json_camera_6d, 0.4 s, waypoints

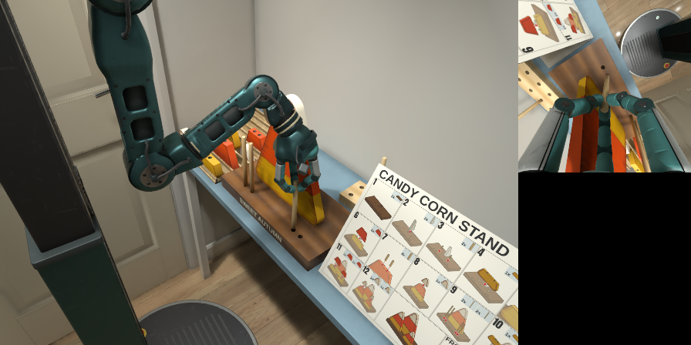R 85 30 893, 7 77 63, -91 -21 36, 5, tips 0 -11 151, 10 6 151, -9 5 151. Base. Camera 780, -2 -78 -63
{"arm": {"position": [0.085, 0.030, 0.893], "rotation": [-0.407, 0.604, -0.685, -0.910, -0.207, 0.359], "gripper": 0.005, "thumb": [0.000, -0.011, 0.151], "index": [0.010, 0.006, 0.151], "middle": [-0.009, 0.005, 0.151]}, "base": [0.000, 0.000, 0.000]}

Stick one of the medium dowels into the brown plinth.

{"arm": {"position": [0.085, 0.034, 0.897], "rotation": [-0.407, 0.603, -0.686, -0.910, -0.207, 0.358], "gripper": 0.017, "thumb": [0.000, 0.011, 0.137], "index": [-0.017, -0.011, 0.129], "middle": [0.017, -0.010, 0.130]}, "base": [0.000, 0.000, 0.000]}
